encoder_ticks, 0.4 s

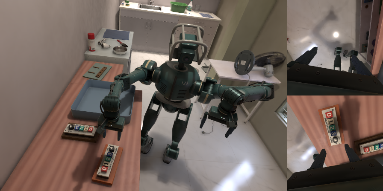R joints 102 10 -76 33 83 -108 9, 623 -172 969, 0 0 -100, 23 -97 0, 60. L joints 146 48 -122 96 -55 99 -140, 418 270 1045, 0 0 -100, 0 -100 0, 110. Torso joints 244. Base. Camera 1054 89 1630, -75 -23 -62, -38 92 12
3205,2163,1180,2419,2993,819,2155,60,3704,2595,657,3138,1426,3176,459,110,244,0,0,2048

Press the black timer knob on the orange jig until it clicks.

done
